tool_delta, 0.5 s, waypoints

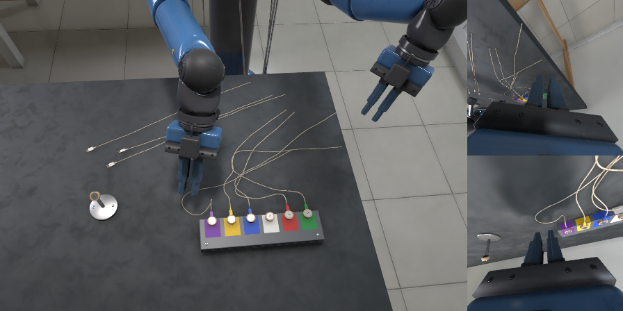R -55 634 274, -11 77 -63, 99 0 -17, 14. L 314 576 425, -27 90 -33, 77 1 -63, 14. Camera 691, 4 88 48, 100 -5 0

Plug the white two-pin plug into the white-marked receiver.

R542404478541500549500 L500500500
